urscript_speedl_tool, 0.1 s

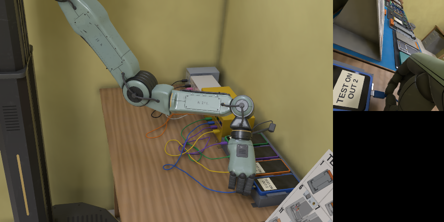R 278 794 920, 3 100 -1, -12 0 -99, 0, tips 17 48 129, 26 62 131, 8 53 85, -13 49 75. Base. Camera 830, 2 49 87, 100 -5 0

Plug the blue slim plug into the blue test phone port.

speedl(in_tool([0.021, -0.012, -0.004, 0.00, 0.00, 0.00]), a=5)
rq_move(254)
set_thumb([0.000, 0.000, 0.000])
set_index([0.000, 0.000, 0.000])
set_middle([0.000, 0.000, 0.000])
set_ring([0.000, 0.000, 0.000])
set_base([0.000, 0.000, 0.00])
